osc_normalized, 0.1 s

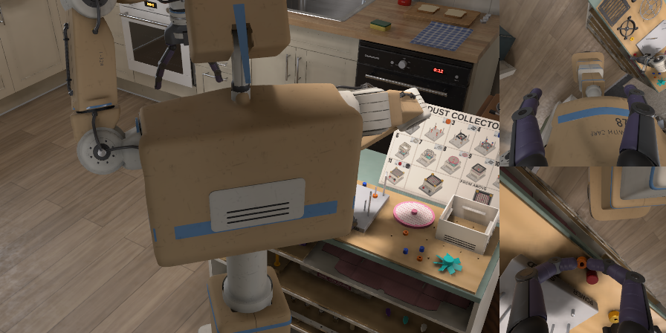R 242 -327 6, 0 0 -100, 11 99 0, 12, tips 0 -16 129, 0 13 129. L 274 72 558, 0 0 -100, 0 -100 0, 126, tips 0 75 146, 0 -74 147. Base. Camera -966 200 1148, 81 -18 -56, -23 -97 -2

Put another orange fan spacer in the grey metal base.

[0.000, 0.000, 0.037, 0.000, 0.000, 0.000, 1.00, 0.000, 0.000, 0.000, 0.000, 0.000, 0.000, 0.000, 0.000, 0.000, 0.000, 0.000, 0.000, -1.00, 0.000, 0.000, 0.000, 0.000, 0.000, 0.000, 0.000, 0.000, 0.000]
